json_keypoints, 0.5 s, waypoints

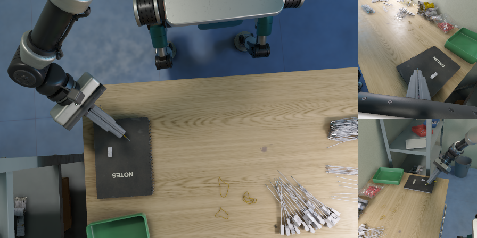R 576 -335 38, 52 48 -70, 68 -73 0, 0. Camera 637 -187 918, -8 1 -100, 12 99 0
{"arm": {"points": [513.5, -392.3, 122.7, 569.2, -327.1, 38.2, 583.1, -342.1, 38.2]}}

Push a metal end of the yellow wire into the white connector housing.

{"arm": {"points": [482.7, -379.8, 121.0, 564.4, -353.8, 36.2, 568.4, -377.6, 36.2]}}
